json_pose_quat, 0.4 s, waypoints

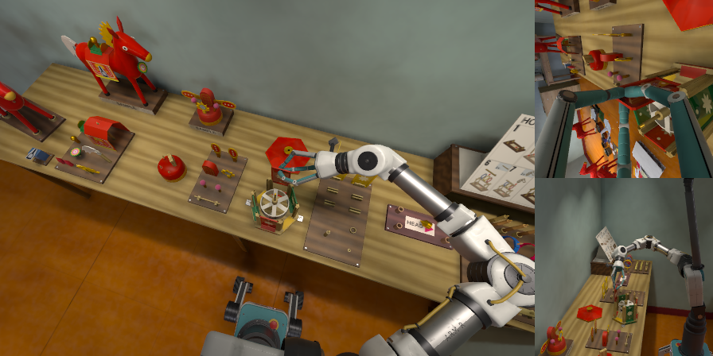R 598 43 217, 4 78 -63, -54 -51 -67, 0, tips 0 -4 199, 4 3 199, -8 5 199. Base. Camera 247 7 934, 40 10 -91, 23 -97 -1
{"arm": {"position": [0.598, 0.043, 0.217], "rotation": [0.418, -0.864, 0.262, 0.103], "gripper": 0.000, "thumb": [0.000, -0.004, 0.199], "index": [0.004, 0.003, 0.199], "middle": [-0.008, 0.005, 0.199]}, "base": [0.000, 0.000, 0.000]}

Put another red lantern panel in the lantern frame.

{"arm": {"position": [0.598, 0.040, 0.148], "rotation": [0.427, -0.860, 0.260, 0.105], "gripper": 0.019, "thumb": [0.000, 0.013, 0.191], "index": [-0.017, -0.009, 0.188], "middle": [0.014, -0.008, 0.189]}}
